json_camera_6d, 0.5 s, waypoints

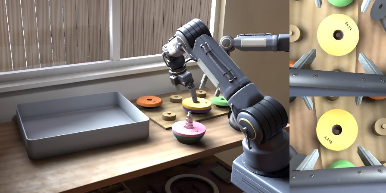R 295 -28 1628, -35 93 14, -49 -31 82, 98. L 185 -7 1570, 31 82 49, 49 30 -82, 108. Base. Camera 629, 2 -94 -34
{"right": {"position": [0.295, -0.028, 1.628], "rotation": [-0.800, -0.213, -0.561, -0.491, -0.306, 0.816], "gripper": 0.098}, "left": {"position": [0.185, -0.007, 1.570], "rotation": [0.816, -0.491, 0.305, 0.488, 0.302, -0.819], "gripper": 0.108}, "base": [0.000, 0.000, 0.000]}

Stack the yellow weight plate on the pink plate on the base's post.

{"right": {"position": [0.295, -0.027, 1.628], "rotation": [-0.803, -0.215, -0.556, -0.486, -0.306, 0.819], "gripper": 0.108}, "left": {"position": [0.184, -0.007, 1.570], "rotation": [0.816, -0.492, 0.304, 0.488, 0.302, -0.819], "gripper": 0.108}, "base": [0.000, 0.000, 0.000]}
